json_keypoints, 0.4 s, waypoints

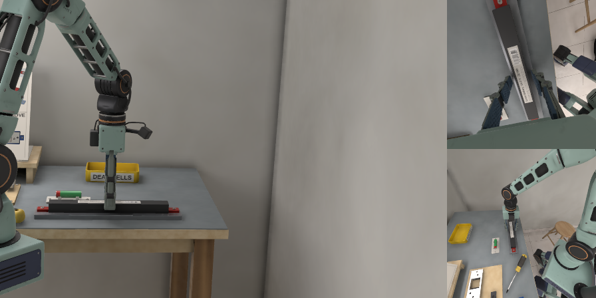R 427 24 47, 0 0 -100, -73 -69 0, 52. Base. Camera -875 -1145 566, 82 53 -22, 56 -83 6
{"arm": {"points": [427.3, 24.1, 166.6, 453.2, 49.0, 46.6, 401.0, -0.4, 46.6]}, "base": [0.0, 0.0, 0.000]}

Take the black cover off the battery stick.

{"arm": {"points": [427.1, 24.0, 164.6, 438.7, 35.3, 44.6, 415.5, 13.4, 44.5]}, "base": [-0.1, 0.0, 0.000]}
